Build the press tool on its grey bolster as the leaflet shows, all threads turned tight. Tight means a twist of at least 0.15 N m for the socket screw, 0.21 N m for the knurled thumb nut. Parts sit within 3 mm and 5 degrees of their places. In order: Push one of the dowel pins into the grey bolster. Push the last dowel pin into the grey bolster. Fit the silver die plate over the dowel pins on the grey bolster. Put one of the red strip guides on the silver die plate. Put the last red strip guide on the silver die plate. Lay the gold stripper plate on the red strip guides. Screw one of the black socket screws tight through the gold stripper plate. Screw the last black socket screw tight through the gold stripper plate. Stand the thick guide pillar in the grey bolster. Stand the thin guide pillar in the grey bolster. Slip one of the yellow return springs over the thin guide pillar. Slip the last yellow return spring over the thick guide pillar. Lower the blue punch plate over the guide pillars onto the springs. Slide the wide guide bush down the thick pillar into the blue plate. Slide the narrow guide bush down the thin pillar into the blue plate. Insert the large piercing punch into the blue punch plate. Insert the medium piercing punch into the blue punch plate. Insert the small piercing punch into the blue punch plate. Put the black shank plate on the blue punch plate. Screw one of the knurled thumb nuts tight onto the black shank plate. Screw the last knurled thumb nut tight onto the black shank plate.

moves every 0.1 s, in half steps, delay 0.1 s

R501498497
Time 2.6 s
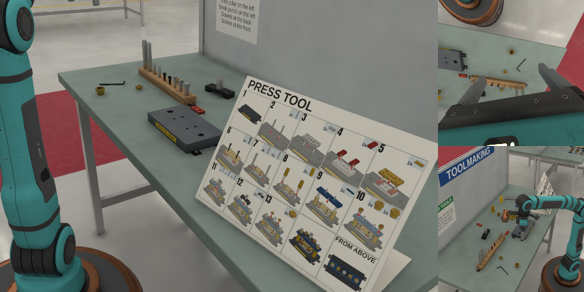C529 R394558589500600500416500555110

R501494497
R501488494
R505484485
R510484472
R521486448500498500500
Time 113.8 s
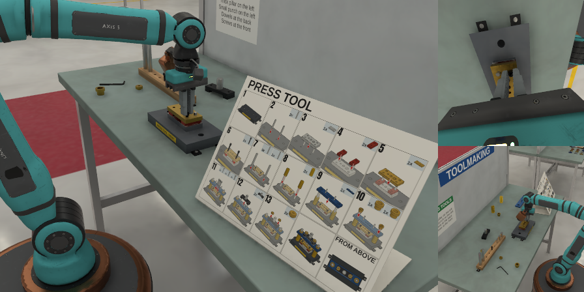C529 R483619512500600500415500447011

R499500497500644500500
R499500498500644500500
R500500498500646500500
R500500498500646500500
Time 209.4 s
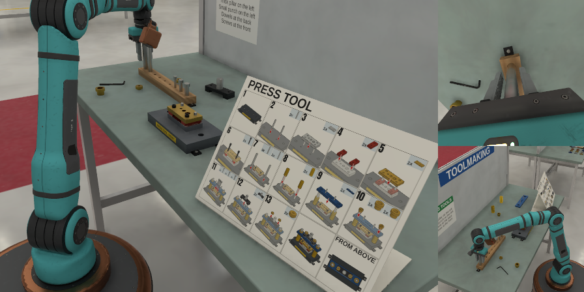C529 R430622652500600500582500557036

hold
hold
R502496497
hold
hold
R501496496500500500474
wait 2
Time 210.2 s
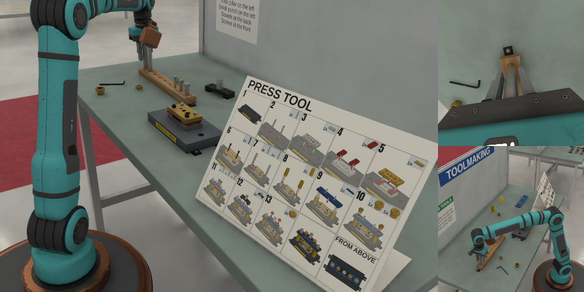C529 R430622651500600500582500557021

hold
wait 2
R502478497
R502458497
R501430498
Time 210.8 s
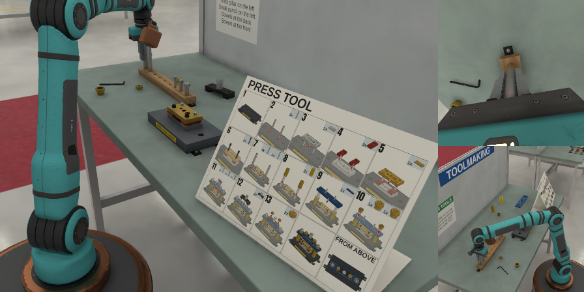C529 R430621651500600500582500557020

R499412494
R496400485
R492398470
R486406444
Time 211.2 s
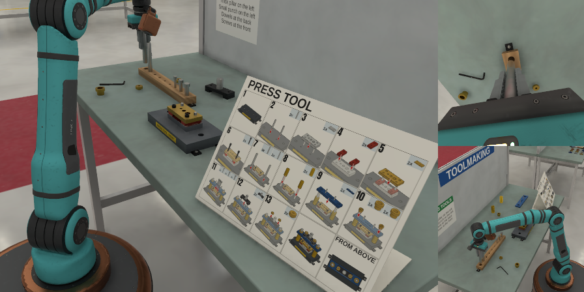C529 R430608650500600500582500557020

R482422414
R483442381
R488460356
R503480339
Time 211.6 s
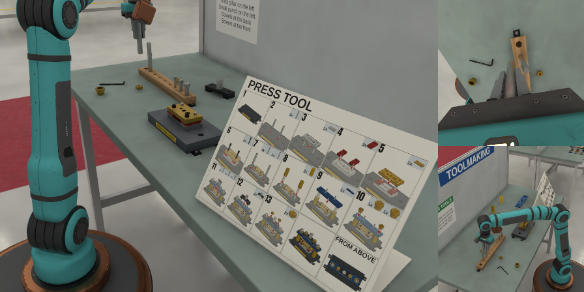C529 R427596637500600500582500557020

R519492330
R537504331
R554510333
R566516336
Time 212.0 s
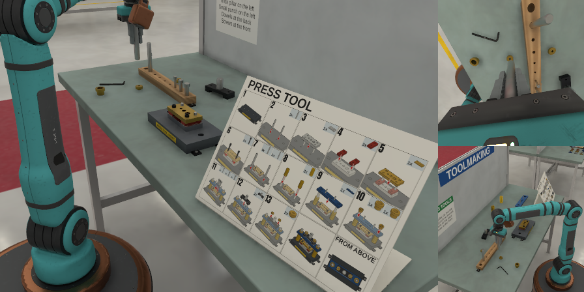C529 R430596611500600500582500557020

R575520340
R585524344
R590526348
R593528350
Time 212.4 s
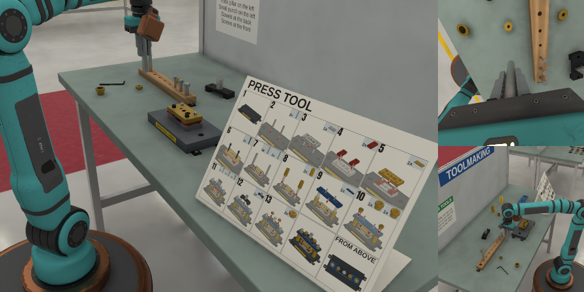C529 R442600586499600500582500557020

R593528351
R591528351
R584528354
R570528366
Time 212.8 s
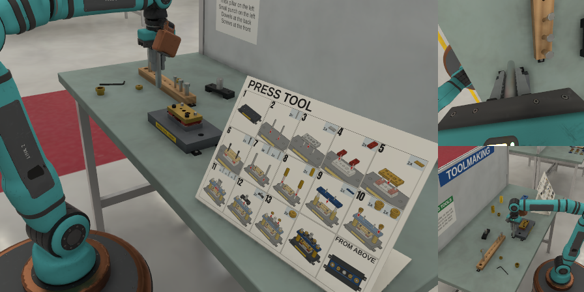C529 R457605562499600501582500557020

R558528384
R540528413
R525526440
R514524466
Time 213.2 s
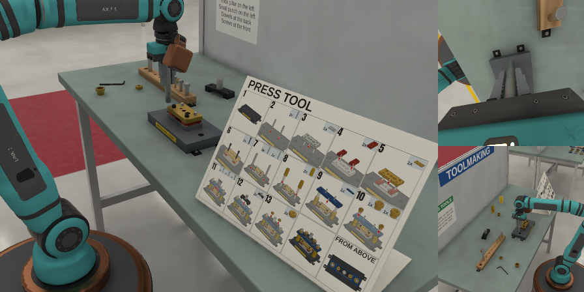C529 R466610545499600500582500557020

R507520483
hold
hold
hold
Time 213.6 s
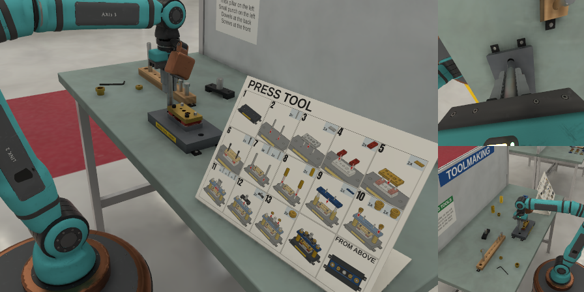C529 R467613542500600500582500557020

hold
hold
hold
R497498500
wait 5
R498498499
R498502499
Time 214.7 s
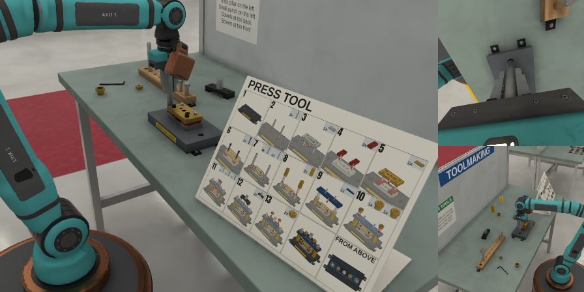C529 R467614542500600500582500557020

R498506499
R498508499
R498510499
R498510499
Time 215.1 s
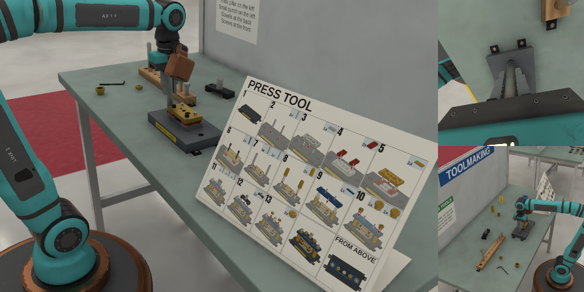C529 R467615542500600500582500557020

R498512499
R498512499
R498512499
R498510499
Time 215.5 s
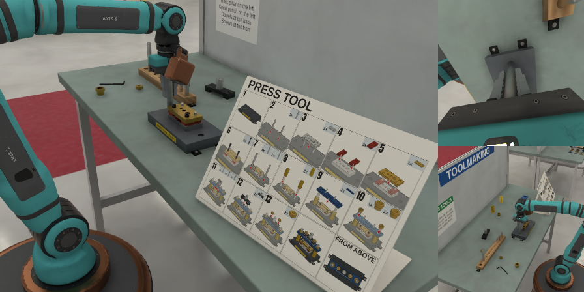C529 R467618542500600500582500557020

R498510499
R500512497
R500512497
R498512499
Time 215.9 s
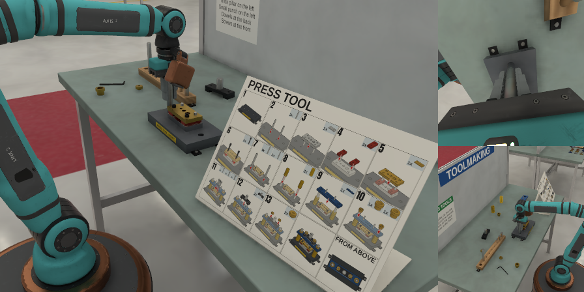C529 R467620542500600500582500557020

R498510499
R498506499
hold
hold
R498500499
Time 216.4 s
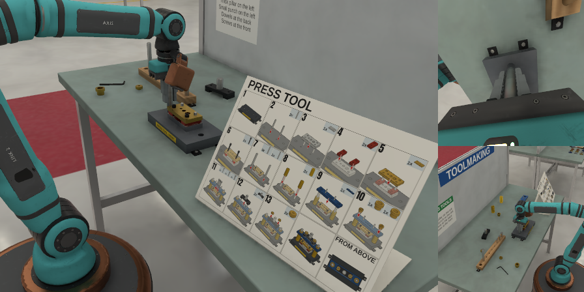C529 R467622542500600500582500557020

R498500499500500500512
hold
hold
hold
hold
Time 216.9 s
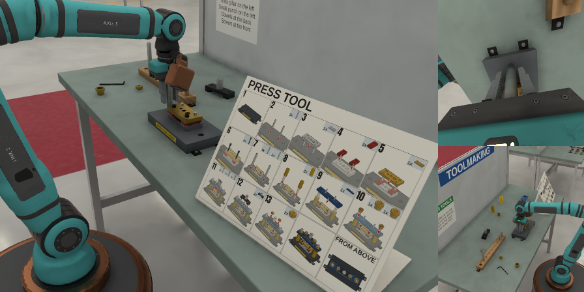C529 R467622542500600500582500557032

hold
R500480497
R500460497
R500434497
R498418499
R498406499
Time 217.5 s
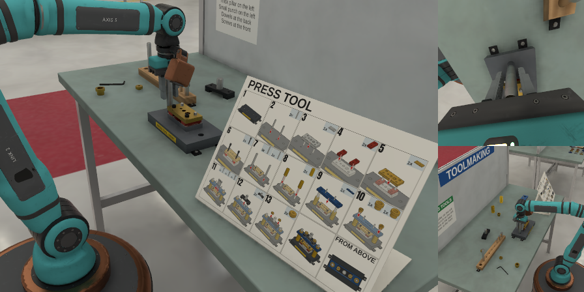C529 R467617542500600500582500557032

R497402501
R498408503
R495418511
R489434529
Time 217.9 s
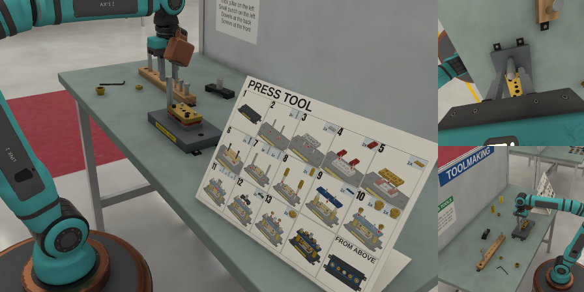C529 R467602542500600500582500557032

R482446553
R472460585
R463472613
R455480639
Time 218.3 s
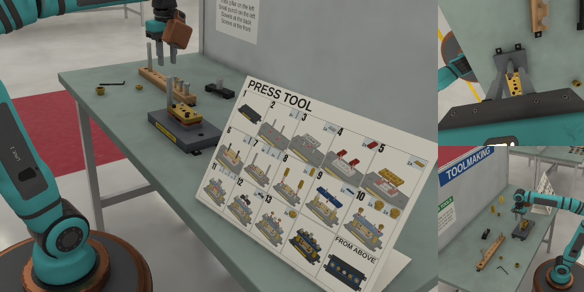C529 R465593549500600500582500557032

R449486654
R448492663
R446496667
R446498667
